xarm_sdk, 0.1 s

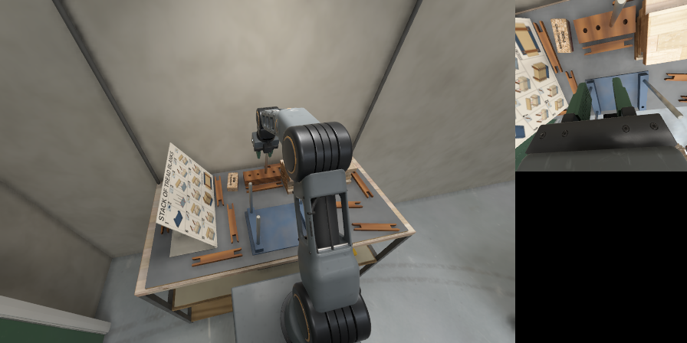R 614 2 300, 21 1 -98, 1 -100 0, 37. Base. Head -12 46. Camera 19 150 817, 68 -14 -72, -20 -98 0
arm.set_servo_cartesian([614.3, 1.6, 300.3, -179.8, -12.2, 0.6])
arm.set_gripper_position(330)
base.move(0.0, 0.0, 0.0)
head.move(-11.6, 45.7)

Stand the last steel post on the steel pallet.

arm.set_servo_cartesian([665.4, -18.0, 293.2, -179.9, -12.6, 0.5])
base.move(0.1, 0.0, 0.0)
